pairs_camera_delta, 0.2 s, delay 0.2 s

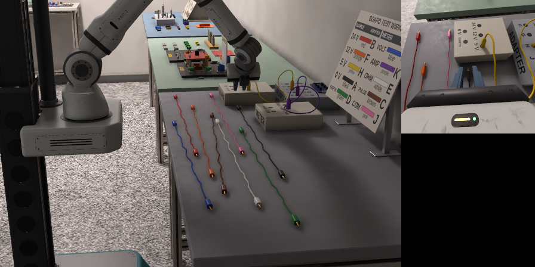R 139 -167 2070, -6 45 89, 99 -7 10, 20. Base. Camera 590, -1 -95 -32

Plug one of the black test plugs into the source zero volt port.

position x=-1 y=+12 z=+6 rotation rx=+1.1 ry=+0.2 rz=+1.2 | base forward=+0 left=+0 turn_left=+0.0
